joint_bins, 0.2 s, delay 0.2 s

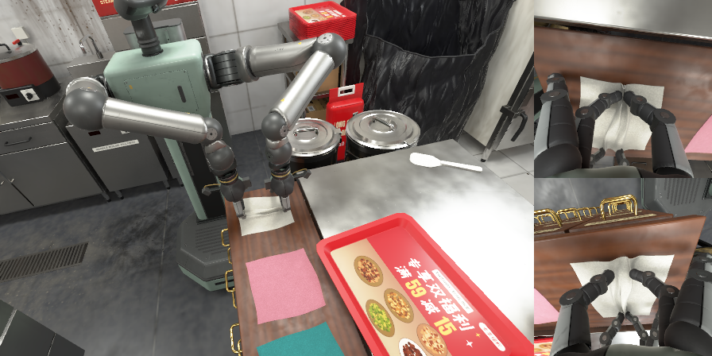R joints 108 -15 -114 88 -56 15 19, 422 177 13, 1 10 -99, -100 6 -1, 21, tips 0 -22 144, 23 99 133, 0 17 145, -23 99 133. L joints 115 58 -130 121 -68 2 -30, 436 318 3, 1 0 -100, 100 3 1, 0, tips 0 9 145, 23 -87 141, 0 -8 147, -23 -87 141. Torso joints 636. Camera 1073 215 729, -74 7 -67, 19 98 -11

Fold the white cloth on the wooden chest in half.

125 127 126 127 129 126 127 48 128 120 131 128 130 126 128 141 133 128 130 126 128 128 128 128 128 128 128 1 128 128 128 128 128 128 128 128 128 128 128 128 128
